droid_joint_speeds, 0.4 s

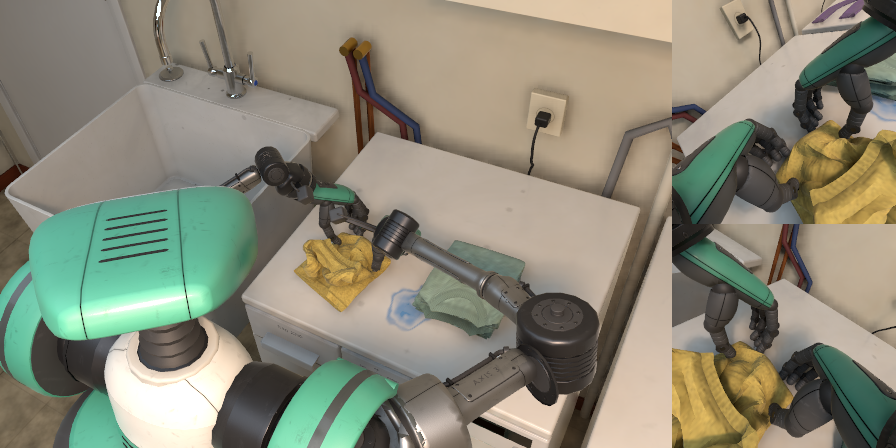R joints 95 35 -102 103 -127 50 -102, 533 6 869, -6 25 -97, 98 19 -1, 34, tips 16 24 123, 21 72 125, 4 74 125, -12 71 122, -28 73 109. L joints 51 37 -42 95 64 -67 9, 554 91 870, -15 -22 -97, -84 54 0, 32, tips 16 -26 123, 21 -71 125, 4 -73 125, -13 -71 122, -27 -73 109. Torso joints 231. Base. Camera -197 -417 1831, 57 40 -71, 50 -86 -9

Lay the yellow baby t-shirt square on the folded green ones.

[0.00, 0.03, 0.00, 0.05, -0.02, 0.02, 0.03, 0.73, 0.000, 0.018, 0.000, 0.000, -0.015, 0.000, 0.000, -0.017, 0.000, 0.000, -0.015, 0.000, 0.000, -0.013, 0.000, -0.03, 0.04, 0.01, 0.05, 0.01, 0.00, 0.01, 0.75, 0.000, -0.015, 0.000, 0.000, 0.011, 0.000, 0.000, 0.013, 0.000, 0.000, 0.011, 0.000, 0.000, 0.014, -0.001, 0.000, 0.000, 0.000, 0.000]
